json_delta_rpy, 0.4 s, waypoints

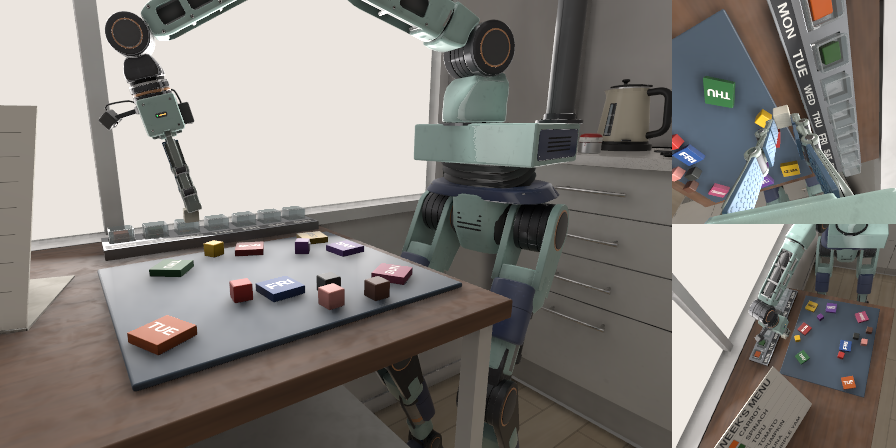R 562 -258 108, -23 8 -97, -30 -95 -1, 24. Base. Camera 868 475 235, -66 -72 -23, -74 68 0

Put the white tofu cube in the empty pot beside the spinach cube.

{"arm": {"position": {"x": -26.7, "y": -87.7, "z": -4.2}, "rotation": {"roll": -0.2, "pitch": 0.2, "yaw": 6.1}, "grip": 0.00}, "base": {"forward": -0.1, "left": 0.0, "turn_left": 0.0}}
